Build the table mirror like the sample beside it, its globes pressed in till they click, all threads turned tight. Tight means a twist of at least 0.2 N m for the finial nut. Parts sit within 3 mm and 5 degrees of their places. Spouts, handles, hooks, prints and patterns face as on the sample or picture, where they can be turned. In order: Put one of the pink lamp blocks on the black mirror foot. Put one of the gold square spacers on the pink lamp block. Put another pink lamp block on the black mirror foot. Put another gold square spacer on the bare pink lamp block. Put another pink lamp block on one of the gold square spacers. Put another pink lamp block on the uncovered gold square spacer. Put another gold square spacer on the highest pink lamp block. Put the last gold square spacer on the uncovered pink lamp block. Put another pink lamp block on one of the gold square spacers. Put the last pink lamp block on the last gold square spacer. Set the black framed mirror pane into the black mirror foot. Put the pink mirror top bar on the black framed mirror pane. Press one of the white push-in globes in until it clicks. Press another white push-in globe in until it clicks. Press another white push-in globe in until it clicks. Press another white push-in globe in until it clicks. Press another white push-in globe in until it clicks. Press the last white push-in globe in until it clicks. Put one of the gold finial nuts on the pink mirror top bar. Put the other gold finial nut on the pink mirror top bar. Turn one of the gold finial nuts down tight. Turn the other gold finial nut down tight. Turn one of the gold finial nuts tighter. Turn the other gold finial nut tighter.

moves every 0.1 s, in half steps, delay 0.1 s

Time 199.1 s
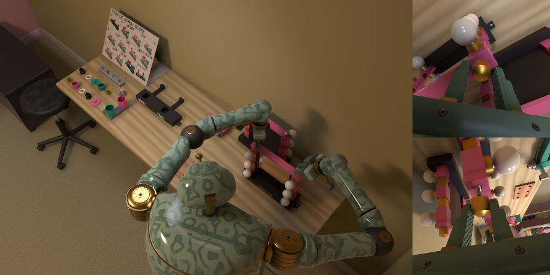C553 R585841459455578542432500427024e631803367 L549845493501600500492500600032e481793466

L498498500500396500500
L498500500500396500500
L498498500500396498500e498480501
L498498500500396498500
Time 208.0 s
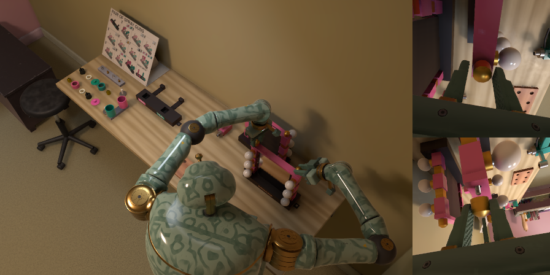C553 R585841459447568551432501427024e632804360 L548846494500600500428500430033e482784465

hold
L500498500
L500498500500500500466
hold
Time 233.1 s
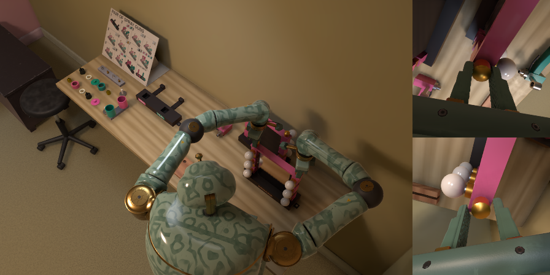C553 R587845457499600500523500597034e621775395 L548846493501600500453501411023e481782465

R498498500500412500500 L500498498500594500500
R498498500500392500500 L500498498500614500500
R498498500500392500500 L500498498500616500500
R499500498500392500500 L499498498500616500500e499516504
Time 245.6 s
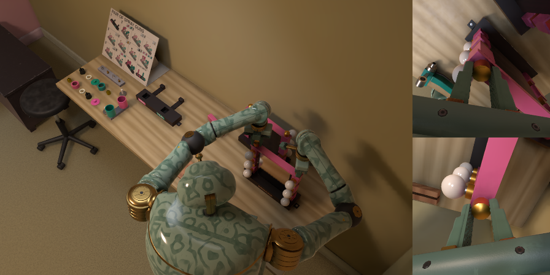C553 R587846457499600500523500597024e618817397 L548846493502600500597498477023e481802466

R497496495500588500500
R497498495500608500500
R497498495500610500500e511472497 L499498498500500500517
R497498495498608500500 Le500492502
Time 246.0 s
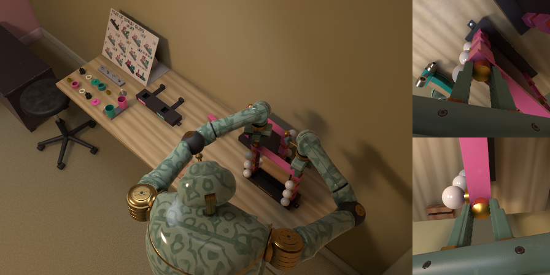C553 R587846457499600501566500575024e620813396 L548846493502600500597498477023e481802466

R497496497498608500500
R497496497500610500500 L498498500
R497496497500612500500
R497496497498610500500
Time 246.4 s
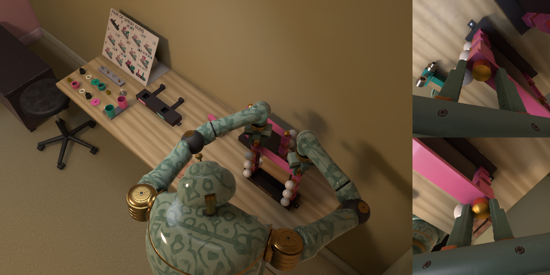C553 R587846457500600501600500507024e621807395 L548846493502600500597498477040e480801466

R497496497498608500500 L499496498
R497496497500610500500 L499482498
R497496497500610500500 L498464500
R497496497500610500500 L497442497
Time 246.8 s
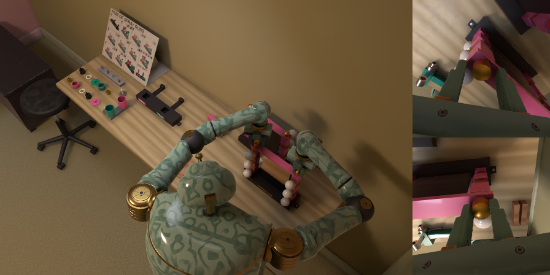C553 R586846457500600501575501434024e623801395 L548845493502600500597498477040e480800466

R497496497500610500500e502480499 L496424493
R497496497500610500500 L495410495
R499496498500610500500 L497408495
R499496498500608502500 L500420498
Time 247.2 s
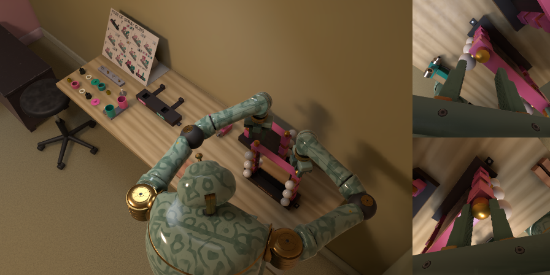C553 R586846457501600501506501400024e623796395 L548830493502600500597498477040e480792466

R499496498500610500500 L503438503
R499496498500610500500 L503466503
R499496498500610500500 L500488500
R499496498500610500500
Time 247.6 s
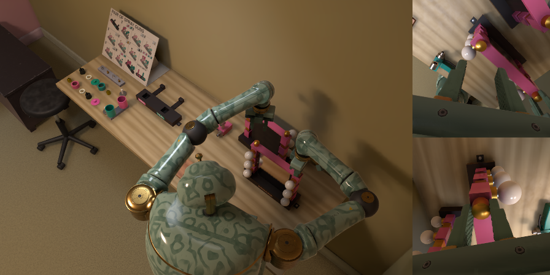C553 R586846457500600500434501425024e623791395 L548818493502600500597498477040e484783463

R499496498500610500500 L499498498
R499496498500610500500
R499496498500610500500
R499496498500610500500
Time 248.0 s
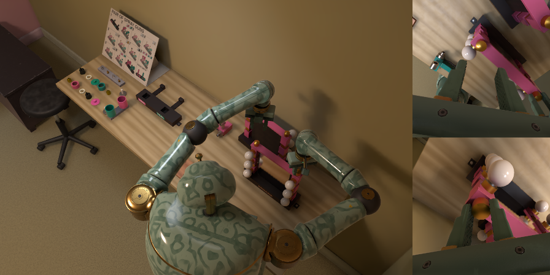C553 R587846457500600500400500494024e623786395 L548817493502600500597498477040e484783463

R499496498500608500500
R499496496500608500500
R499496496500610500500
R499496496500610500500
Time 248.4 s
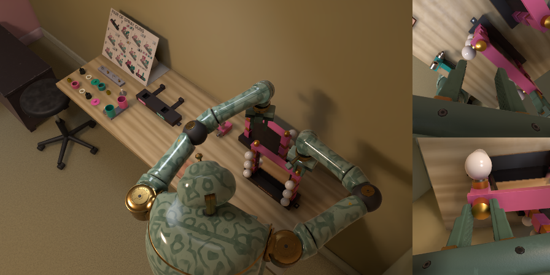C553 R587846457500600500425500566024e622781395 L548818493502600500597498477040e484783463

R499496496500608500500
R499496496500608500500
R499496496500602500510
R499496498500566500509
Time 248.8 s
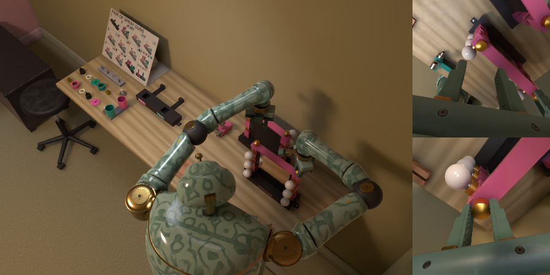C553 R587846457500600500494500600024e621776395 L548818493502600500597498477040e484783463

hold
hold
R499496498500500500500
hold
